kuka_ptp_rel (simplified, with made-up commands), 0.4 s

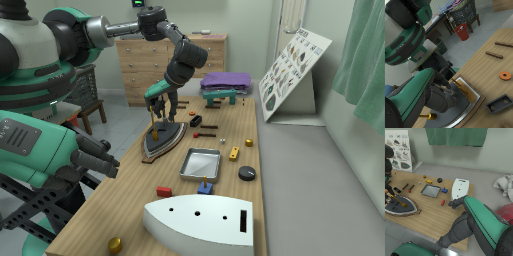R joints 144 105 -120 125 -76 67 -144, 419 -288 153, -17 57 -80, 98 2 -20, 96, tips 15 -9 124, 23 102 126, 7 103 125, -10 40 66, -21 39 60. L joints 111 14 -105 76 128 -109 -132, 443 46 75, -3 4 -100, 96 -26 -4, 14, tips 16 -27 124, 15 -67 125, 7 -44 69, -10 -41 64, -21 -40 57. Torso joints 174. Base. Camera 669 -533 364, -21 85 -48, 98 21 -4

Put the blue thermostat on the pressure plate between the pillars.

R: PTP_REL {A1 0.05, A2 -0.01, A3 0.06, A4 -0.02, A5 0.05, A6 0.06, A7 0.01}
L: PTP_REL {A1 3.97, A2 0.19, A3 1.42, A4 -0.06, A5 3.42, A6 -3.19, A7 1.20}
L: GRIP(13.2)
L: SET_middle({middle_x 0.4, middle_y 0.1, middle_z 1.2})
L: SET_ring({ring_x 0.1, ring_y 0.9, ring_z 2.3})
L: SET_little({little_x 0.1, little_y -0.2, little_z 1.1})
